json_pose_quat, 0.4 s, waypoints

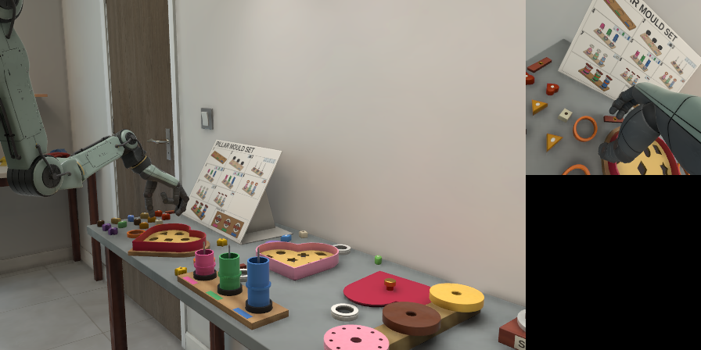R 609 86 873, 0 2 -100, 86 -50 0, 63, tips 19 15 148, 31 98 150, 8 97 149, -13 49 79. Base. Camera -401 -1114 1262, 77 61 -17, 62 -79 -1
{"arm": {"position": [0.609, 0.086, 0.873], "rotation": [0.006, -0.867, -0.499, -0.006], "gripper": 0.063, "thumb": [0.019, 0.015, 0.148], "index": [0.031, 0.098, 0.150], "middle": [0.008, 0.097, 0.149], "ring": [-0.013, 0.049, 0.079]}, "base": [0.000, 0.000, 0.000]}

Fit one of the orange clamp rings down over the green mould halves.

{"arm": {"position": [0.628, 0.119, 0.854], "rotation": [0.003, -0.833, -0.553, -0.001], "gripper": 0.064, "thumb": [0.020, 0.014, 0.148], "middle": [0.008, 0.098, 0.149]}}
